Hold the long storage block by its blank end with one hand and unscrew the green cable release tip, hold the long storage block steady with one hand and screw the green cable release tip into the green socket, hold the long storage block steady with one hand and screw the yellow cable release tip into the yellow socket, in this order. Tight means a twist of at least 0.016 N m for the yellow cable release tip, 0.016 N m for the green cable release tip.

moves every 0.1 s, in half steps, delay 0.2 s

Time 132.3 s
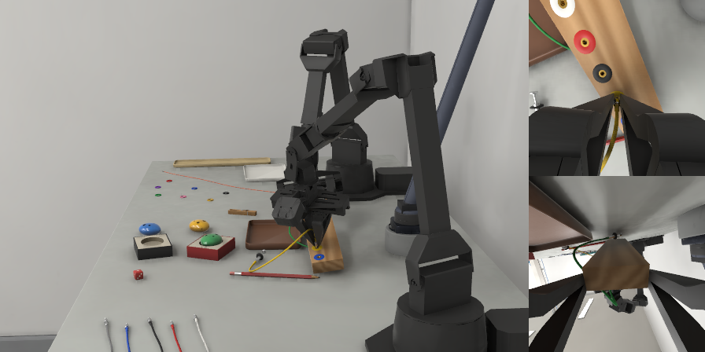C513 R531608636505521402599488502060 L525615592516597519586495450006

L499478504526632530500
L499478504528636531500
L499478504528636531500
L499478504528638531500
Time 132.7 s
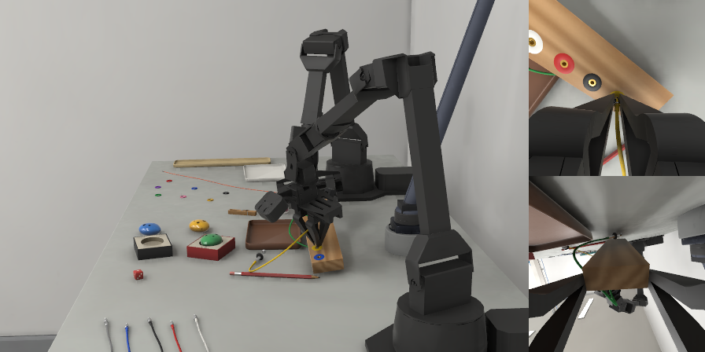C513 R531608636505521402599488502060 L525615592516597519549509414006

L497478505528636531500
L497476505528636531500
L497476505528636531500
L497476505526636532500
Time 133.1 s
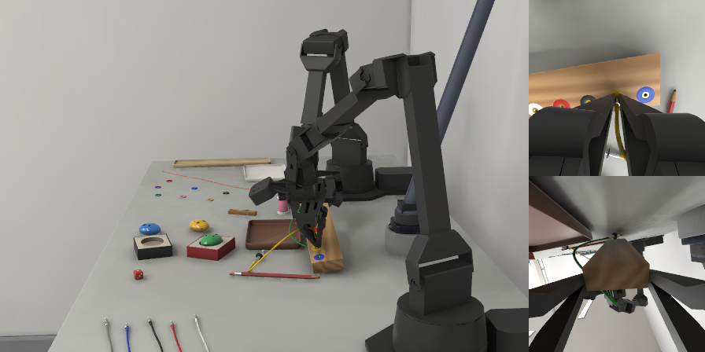C513 R531608636505521402599488502060 L525615592516597519464524410006

L497476505526636532500
L497476505526636532500
L497476505528636531500
L497476505528638531500
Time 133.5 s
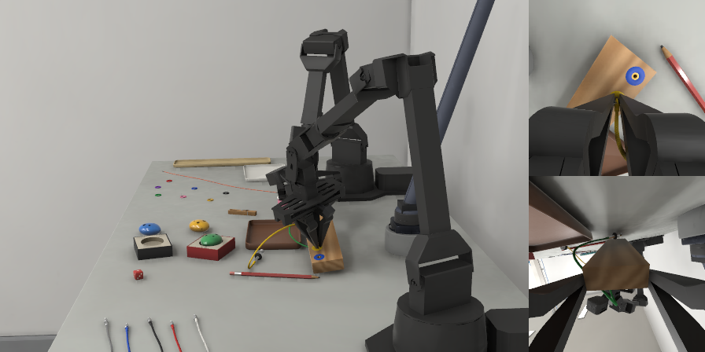C513 R531608636505521402599488502060 L525615592516597519410522463006

L497476503528638531500
L497476503528636531500
L497476503528636529500
L497476505528634529500
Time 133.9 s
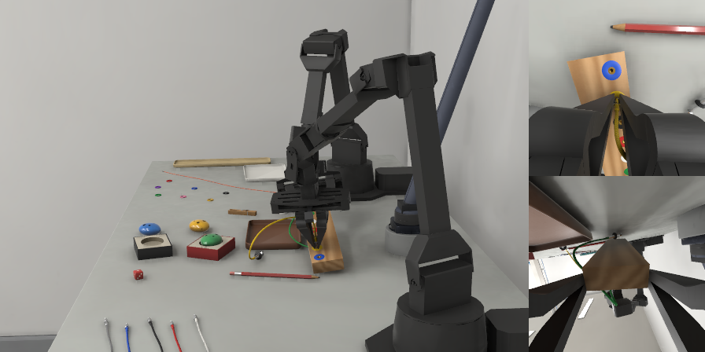C513 R531608636505521402599488502060 L525615592516597519405510530006

L497476505528636529500
L499476504528636531500
L499476504528636531500
L499476504528634531500
